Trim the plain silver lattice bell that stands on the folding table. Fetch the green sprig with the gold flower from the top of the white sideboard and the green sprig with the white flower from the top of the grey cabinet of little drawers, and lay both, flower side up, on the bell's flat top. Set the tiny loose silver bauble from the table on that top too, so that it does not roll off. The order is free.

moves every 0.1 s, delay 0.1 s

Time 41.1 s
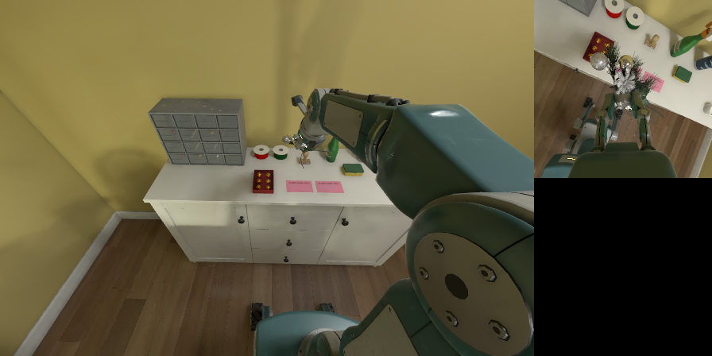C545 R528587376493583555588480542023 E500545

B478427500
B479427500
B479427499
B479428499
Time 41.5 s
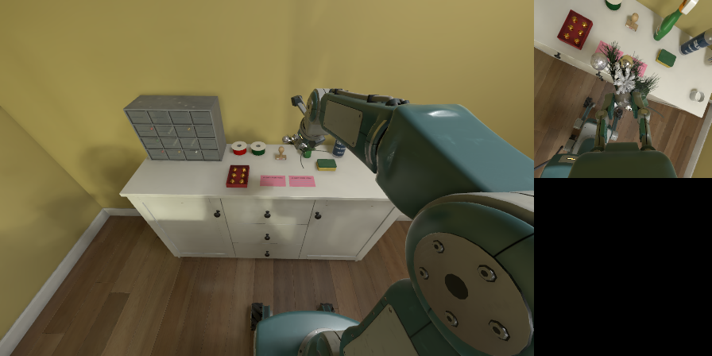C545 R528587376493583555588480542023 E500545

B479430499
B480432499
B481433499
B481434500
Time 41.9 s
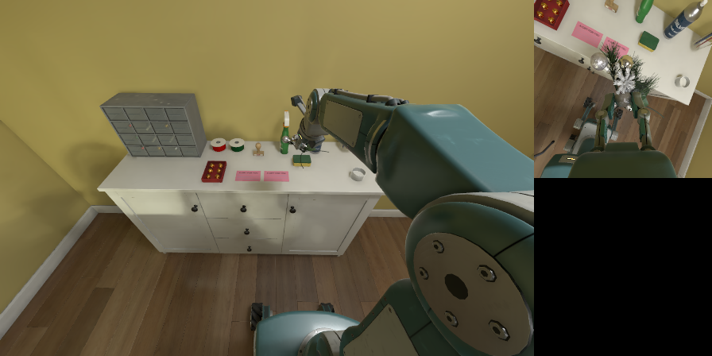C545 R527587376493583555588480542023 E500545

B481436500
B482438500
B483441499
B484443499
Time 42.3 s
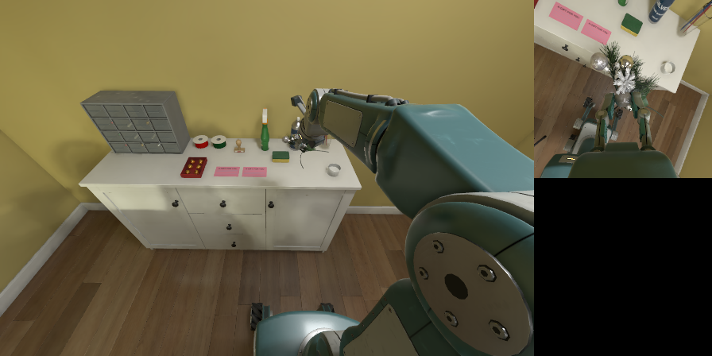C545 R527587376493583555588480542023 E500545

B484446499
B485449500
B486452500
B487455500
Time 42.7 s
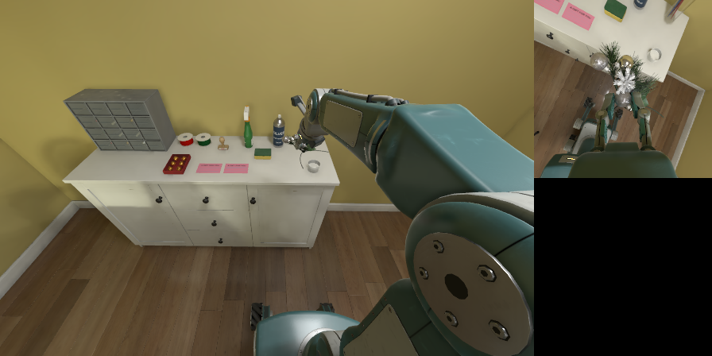C545 R527587376493583555589480542023 E500545

B488459500
B489462500
B490466499
B491469499
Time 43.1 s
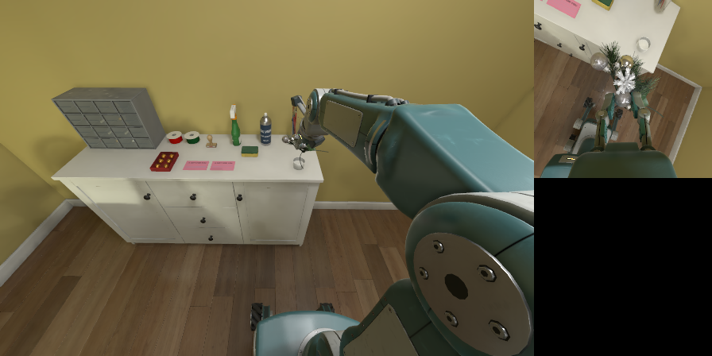C545 R527587376493583555589480542023 E500545

B492473500
B493477500
B495481500
B496485500
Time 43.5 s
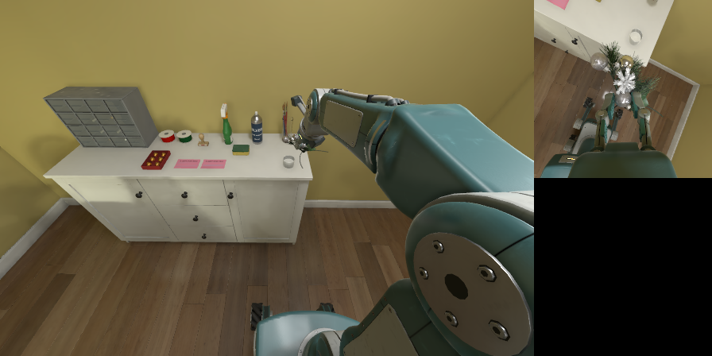C545 R527587376493583555589480542023 E500545

B497490500
B498494500
hold
B498502502
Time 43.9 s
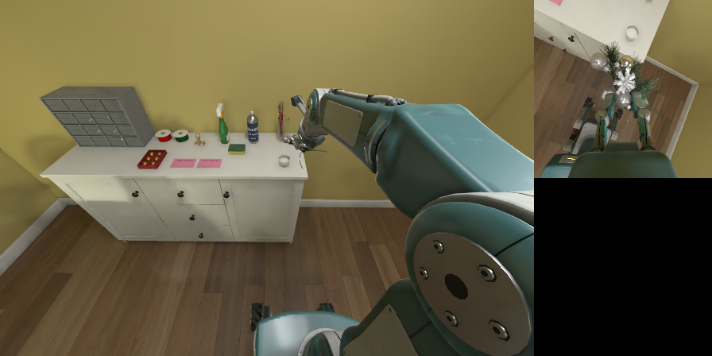C545 R527587376493583555589480542023 E500545

B495506506
B491511511
B487516515
B483520520
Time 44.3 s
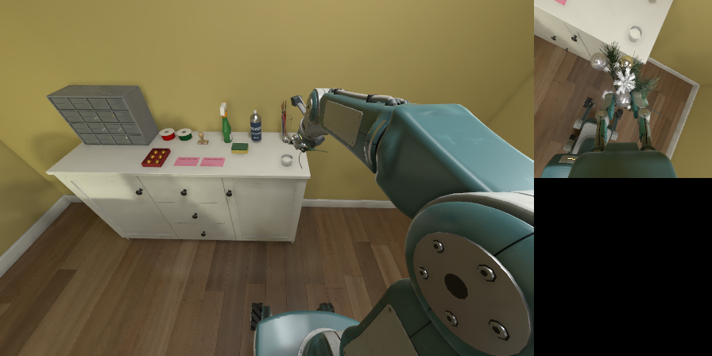C545 R527587376493583555589480542023 E500545

B479524524
B476528529
B473532533
B469535536
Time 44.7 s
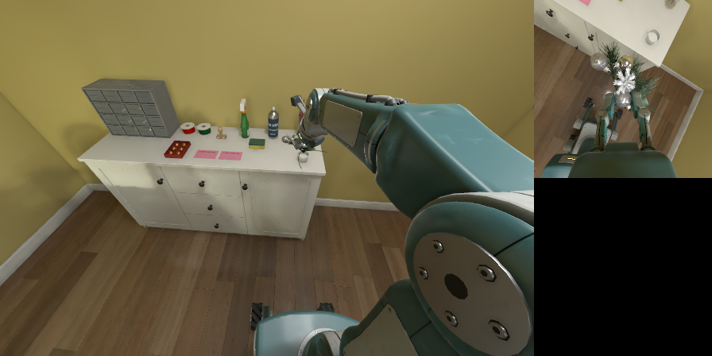C545 R527587376493583555589480542023 E500545

B466539539
B464542543
B461544546
B458547549
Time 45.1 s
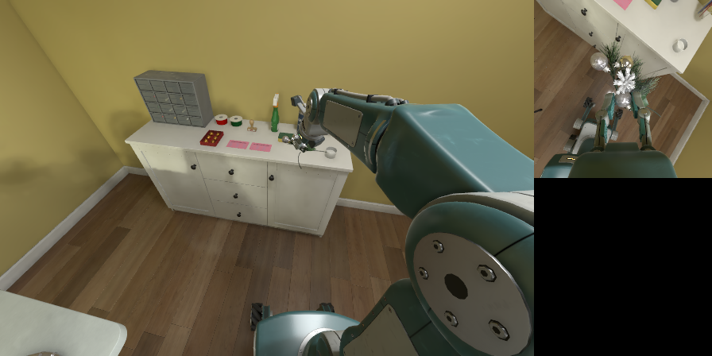C545 R527587376493583555589480542023 E500545

B456549551
B455551553
B453552555
B452554556
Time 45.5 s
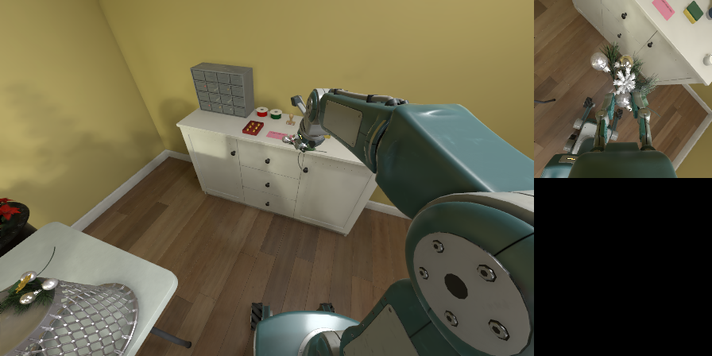C545 R527587376493583555589480542023 E500545

B451555557
B451555558
B450555558
B450555557
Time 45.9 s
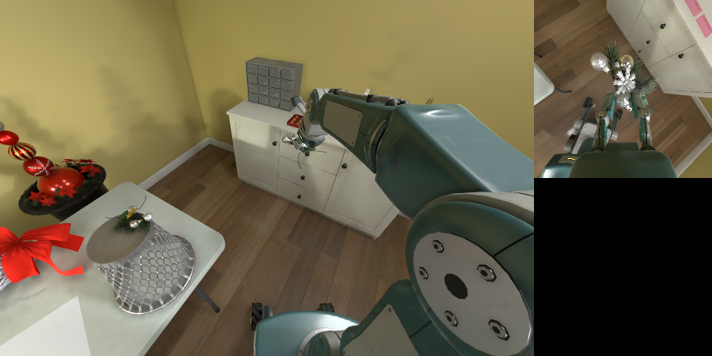C545 R528587376493583555588479542023 E500545

B451555557
B452554557
B453553555
B454552553
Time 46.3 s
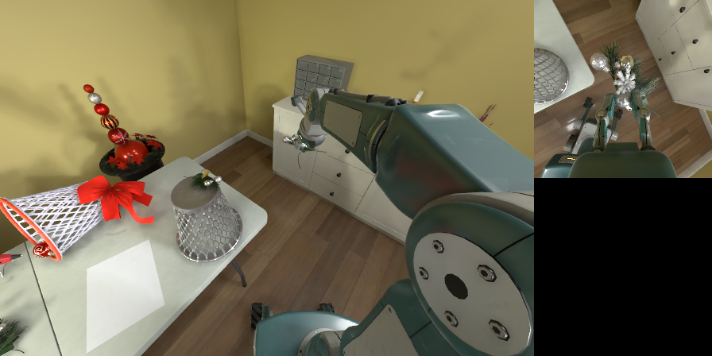C545 R528587376493583555588479542023 E500545

B455550552
B458547550
B460545547
B463542544
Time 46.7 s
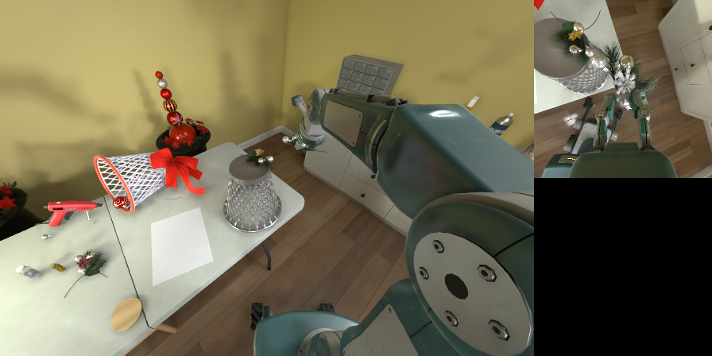C545 R528587376493583555588479542023 E500545

B466540541
B469537537
B472533533
B475529530
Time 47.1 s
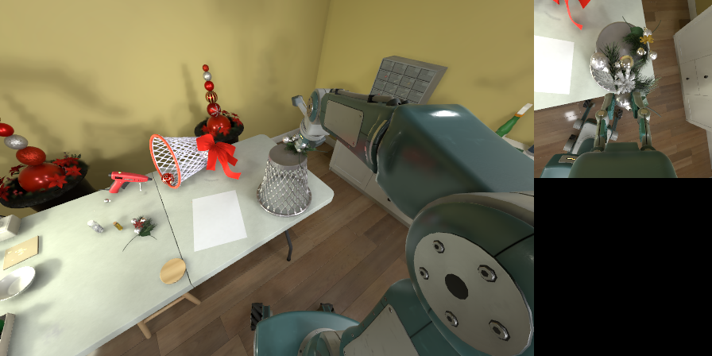C545 R528587376493583555589479542023 E500545

B479525526
B482521521
B486516517
B490512513
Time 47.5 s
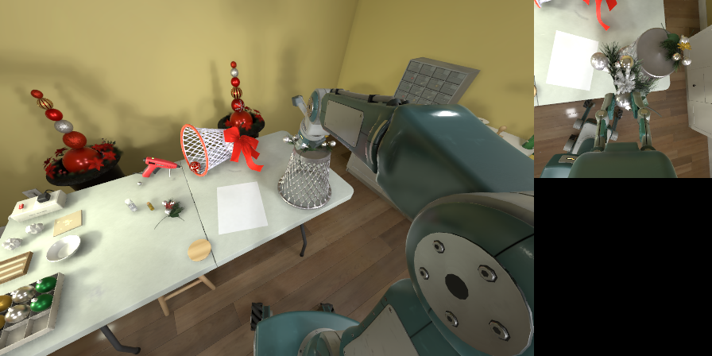C545 R528587376493583555589479542023 E500545

B494508508
hold
hold
hold
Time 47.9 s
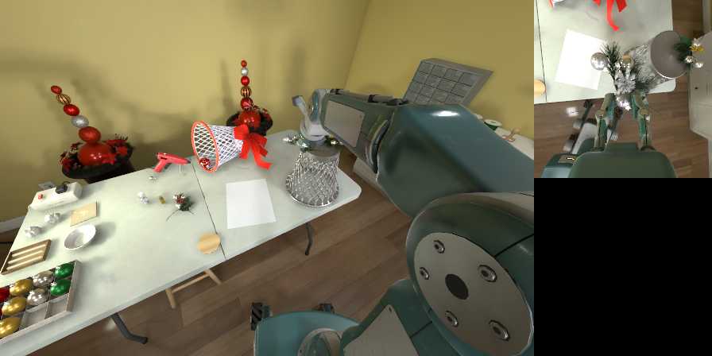C545 R528587376493583555589479542023 E500545

hold
hold
R504501507500502500500
R510503516500504500500
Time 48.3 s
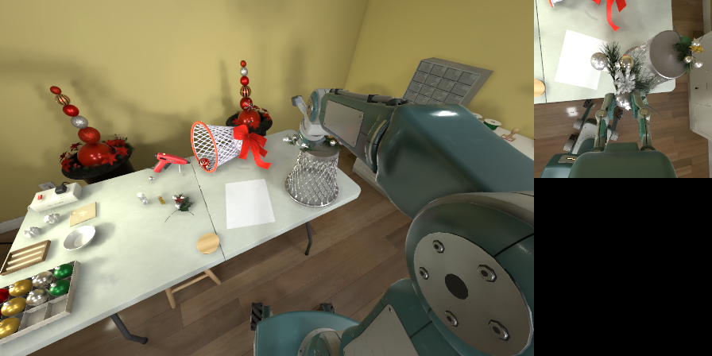C545 R528587376493583555588480542023 E500545

R517507529501506500500
R522509538501508500500
R525512545501509500500
R527513547502510500500
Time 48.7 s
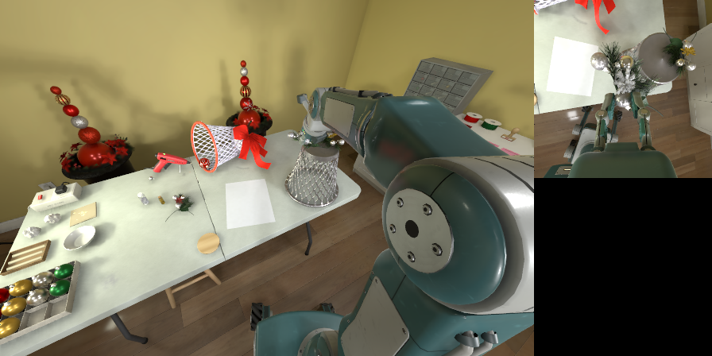C545 R534590387498583555592480534023 E500545

R527517546502510500500
R524522541501509500500
R516532526501505499500
R507539510501502499500
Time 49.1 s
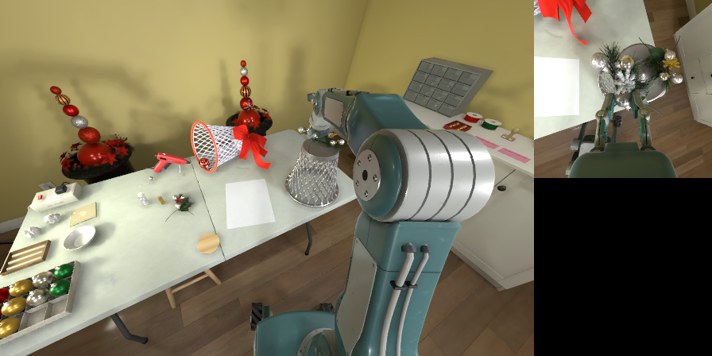C545 R545598407505583556596480521023 E500545

R502533501
R500522499
R500510498
hold
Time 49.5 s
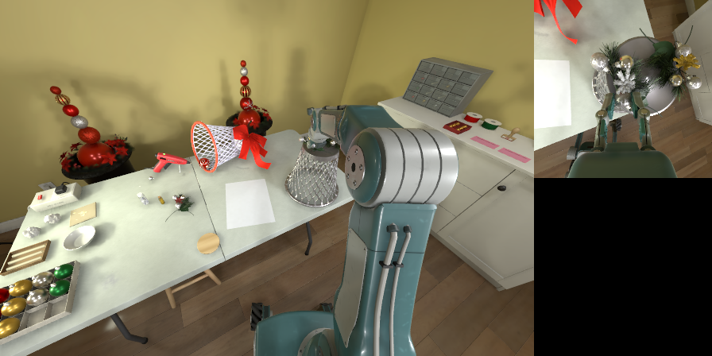C545 R546612410507582557596479519023 E500545

hold
R501498499
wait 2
R500499499
hold
R500498498
hold
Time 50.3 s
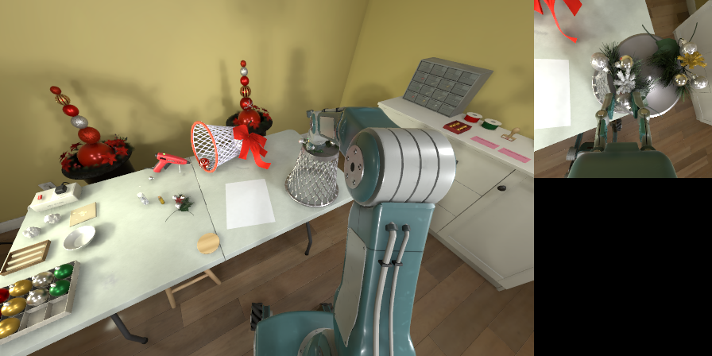C545 R546614410507582556596478519023 E500545

R500498499
hold
R500500499
R501501499501500501500
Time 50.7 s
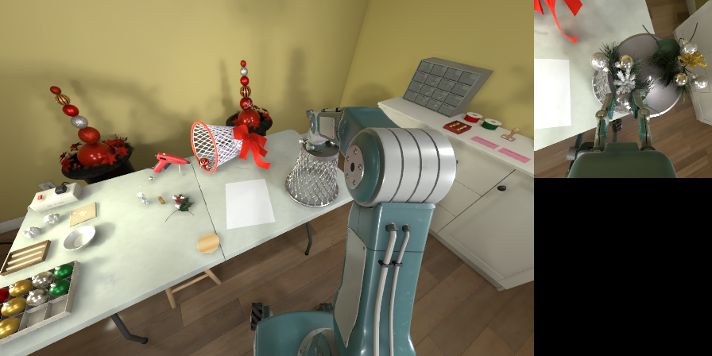C545 R546614410507582556596478519023 E500545

R501503499
R501503500
R500504499
R500498499
